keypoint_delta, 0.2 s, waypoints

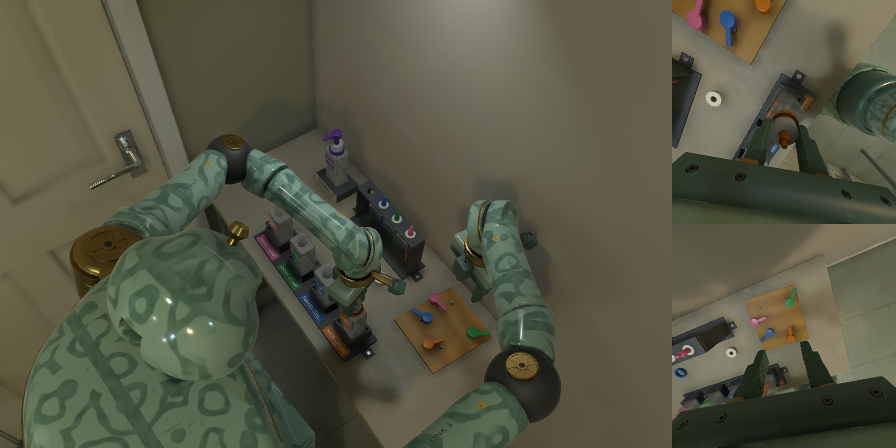R 251 974 534, 0 100 1, 44 1 -90, 43. L 31 1062 541, -1 100 0, -61 -1 -79, 31. Base. Camera 2025, 0 82 57, 100 1 0

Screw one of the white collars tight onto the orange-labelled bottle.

R500500500 L500500500496501525505500476 B500500500
